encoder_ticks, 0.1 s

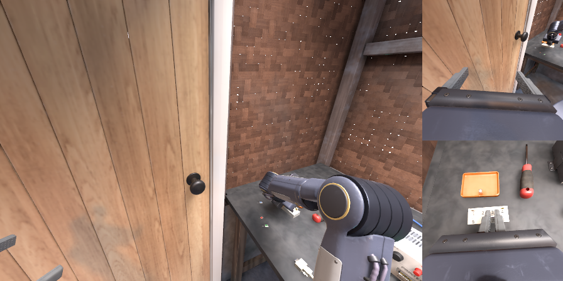R joints 4 23 -14 94 114 -53 97, 489 -497 836, 15 -63 -76, -97 -23 0, 9. L joints -4 -45 -9 122 25 48 113, 310 235 1081, 81 -48 -33, -55 -81 -20, 110. Torso joints 329. Base. Camera 60 -24 1379, 89 -24 -40, -26 -97 0
2094,2312,1892,3120,3349,1444,3157,9,2006,1541,1947,3436,2337,2593,3329,110,329,0,0,2048

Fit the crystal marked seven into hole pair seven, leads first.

2094,2312,1891,3122,3348,1445,3160,38,2007,1541,1947,3435,2337,2593,3329,110,329,0,0,2048
